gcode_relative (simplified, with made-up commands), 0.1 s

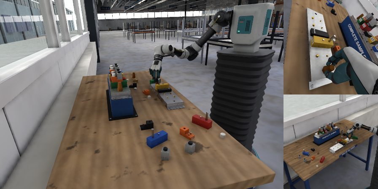R 502 -384 945, -1 0 -100, 91 41 -1, 14, tips 16 33 124, 24 61 125, 6 62 125, -10 43 56, -22 42 51. Base. Camera 1408 451 1327, -62 -69 -37, -74 68 -4

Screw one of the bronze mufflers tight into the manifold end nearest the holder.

G91 G1 X0.5 Y-0.1 Z0.0 A-0.1 B-0.1 C-10.8 S0.0
